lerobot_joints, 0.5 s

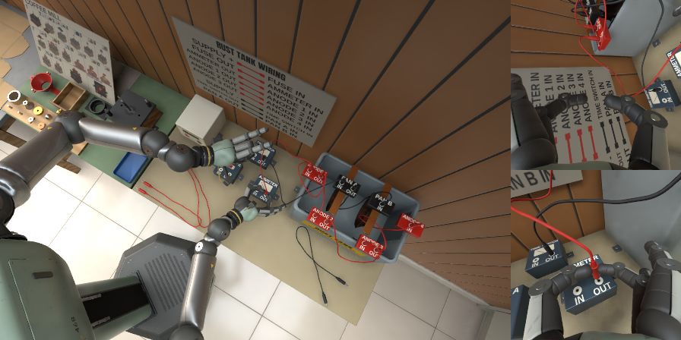R joints 30 5 -73 62 37 -27 134, 687 56 843, 92 18 -34, 16 -98 -8, 5, tips 0 -14 128, 23 78 145, 0 9 132, -23 78 145. L joints 37 44 -46 112 -19 -48 71, 691 145 1081, 87 -24 -42, -42 8 -91, 22, tips 0 21 129, 23 -102 129, 0 -19 130, -23 -102 130. Torso joints 821. Base. Camera 545 -120 1969, 13 24 -96, 87 -49 -1
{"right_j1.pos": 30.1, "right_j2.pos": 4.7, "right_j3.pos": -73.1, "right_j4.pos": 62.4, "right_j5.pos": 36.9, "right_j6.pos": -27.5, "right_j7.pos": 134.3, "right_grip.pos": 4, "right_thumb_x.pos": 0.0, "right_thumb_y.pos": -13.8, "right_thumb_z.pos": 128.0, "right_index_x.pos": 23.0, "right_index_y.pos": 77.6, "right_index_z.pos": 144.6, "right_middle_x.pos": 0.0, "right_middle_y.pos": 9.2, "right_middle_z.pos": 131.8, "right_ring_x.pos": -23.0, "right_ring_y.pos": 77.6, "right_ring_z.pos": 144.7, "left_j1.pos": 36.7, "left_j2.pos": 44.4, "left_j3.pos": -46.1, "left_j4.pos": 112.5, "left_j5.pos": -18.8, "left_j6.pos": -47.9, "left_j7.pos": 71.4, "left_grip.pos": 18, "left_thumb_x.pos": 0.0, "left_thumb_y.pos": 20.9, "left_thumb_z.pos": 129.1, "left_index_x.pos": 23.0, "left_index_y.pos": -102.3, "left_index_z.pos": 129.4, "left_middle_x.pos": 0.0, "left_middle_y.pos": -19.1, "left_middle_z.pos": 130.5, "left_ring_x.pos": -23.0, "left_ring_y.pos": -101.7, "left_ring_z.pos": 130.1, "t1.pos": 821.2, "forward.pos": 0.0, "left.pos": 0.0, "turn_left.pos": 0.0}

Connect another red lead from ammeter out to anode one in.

{"right_j1.pos": 30.0, "right_j2.pos": 3.6, "right_j3.pos": -73.5, "right_j4.pos": 59.4, "right_j5.pos": 37.4, "right_j6.pos": -25.7, "right_j7.pos": 134.2, "right_grip.pos": 0, "right_thumb_x.pos": 0.0, "right_thumb_y.pos": -4.0, "right_thumb_z.pos": 122.0, "right_index_x.pos": 23.0, "right_index_y.pos": 78.2, "right_index_z.pos": 145.1, "right_middle_x.pos": 0.0, "right_middle_y.pos": -6.9, "right_middle_z.pos": 121.8, "right_ring_x.pos": -23.0, "right_ring_y.pos": 78.1, "right_ring_z.pos": 145.1, "left_j1.pos": 36.7, "left_j2.pos": 44.4, "left_j3.pos": -46.1, "left_j4.pos": 112.4, "left_j5.pos": -18.7, "left_j6.pos": -47.8, "left_j7.pos": 71.4, "left_grip.pos": 17, "left_thumb_x.pos": 0.0, "left_thumb_y.pos": 21.1, "left_thumb_z.pos": 129.1, "left_index_x.pos": 23.0, "left_index_y.pos": -102.9, "left_index_z.pos": 129.4, "left_middle_x.pos": 0.0, "left_middle_y.pos": -19.7, "left_middle_z.pos": 130.6, "left_ring_x.pos": -23.0, "left_ring_y.pos": -102.0, "left_ring_z.pos": 130.0, "t1.pos": 821.2, "forward.pos": -0.1, "left.pos": -0.1, "turn_left.pos": 0.0}
